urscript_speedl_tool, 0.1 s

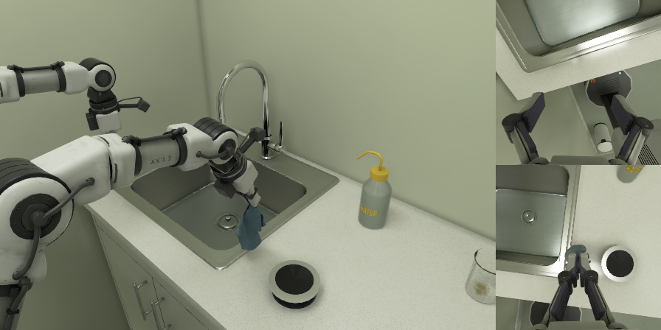R -17 529 686, 27 88 38, 81 1 -59, 2. L -365 524 882, 0 100 0, 42 0 -91, 96. Camera 1632, -3 54 84, 100 5 0

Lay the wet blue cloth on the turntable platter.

speedl(in_tool([-0.059, 0.053, -0.021, 0.03, -0.01, 0.00]), a=5) # right
rq_move(241) # right
speedl(in_tool([0.000, 0.005, -0.002, 0.00, 0.00, 0.00]), a=5) # left
rq_move(0) # left
